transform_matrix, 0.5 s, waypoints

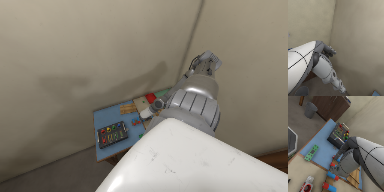R 293 -392 112, 10 -11 -99, 62 78 -3, 13, tips 15 30 134, 16 71 135, 7 47 80, -11 44 71. L 281 417 757, 50 -55 -67, -80 -59 -11, 104, tips 9 10 133, 25 -112 135, 7 -113 135, -11 -113 131. Base. Head -58 47. Camera 95 -67 822, 36 -57 -74, -84 -54 0
right matrix: -0.777 0.620 0.104 0.293 0.610 0.784 -0.115 -0.392 -0.153 -0.026 -0.988 0.112; gripper: 0.013; thumb: 0.015 0.030 0.134; index: 0.016 0.071 0.135; middle: 0.007 0.047 0.080; ring: -0.011 0.044 0.071
left matrix: 0.339 -0.797 0.501 0.281 -0.587 -0.595 -0.549 0.417 0.735 -0.108 -0.670 0.757; gripper: 0.104; thumb: 0.009 0.010 0.133; index: 0.025 -0.112 0.135; middle: 0.007 -0.113 0.135; ring: -0.011 -0.113 0.131
base: 0.000 0.000 0.000
head: -1.004 0.828

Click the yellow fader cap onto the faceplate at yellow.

right matrix: -0.318 0.947 0.048 0.226 0.927 0.321 -0.196 -0.495 -0.201 -0.018 -0.980 0.112
left matrix: 0.338 -0.796 0.501 0.280 -0.587 -0.595 -0.549 0.417 0.736 -0.108 -0.669 0.757
